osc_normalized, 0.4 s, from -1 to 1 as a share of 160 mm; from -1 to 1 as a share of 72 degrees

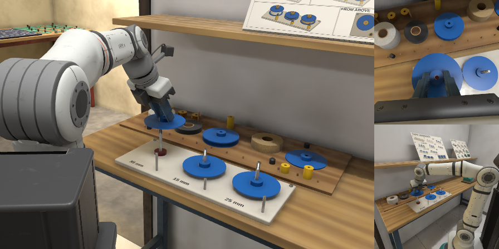R 448 -147 116, 34 -36 -87, -73 -69 0, 29. Base. Camera -397 -123 438, 92 -9 -38, -9 -100 3

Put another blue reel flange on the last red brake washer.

[-0.028, 0.056, -0.054, 0.001, 0.000, -0.012, 0.67, 0.000, 0.000, 0.000]
